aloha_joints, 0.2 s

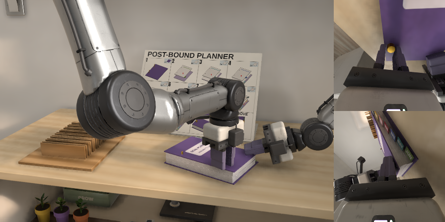R joints -13 55 -66 94 21 34 83, 146 -221 807, 44 84 -32, -15 -28 -95, 0. L joints -22 -8 -57 93 -23 -88 81, 91 -119 810, 0 0 -100, 43 -90 0, 21. Torso joints 593. Base. Camera -636 216 1184, 92 -25 -29, -26 -96 -1
[-0.387, -0.142, -0.999, 1.628, -0.401, -1.528, 1.415, 0.22, -0.226, 0.968, -1.160, 1.633, 0.365, 0.589, 1.455, 0.00, 0.593, 0.000, 0.000, 0.000]

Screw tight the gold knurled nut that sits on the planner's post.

[-0.356, -0.139, -1.019, 1.617, -0.375, -1.541, 1.482, 0.22, -0.225, 0.967, -1.161, 1.630, 0.364, 0.583, 1.455, 0.00, 0.593, 0.000, 0.000, 0.000]
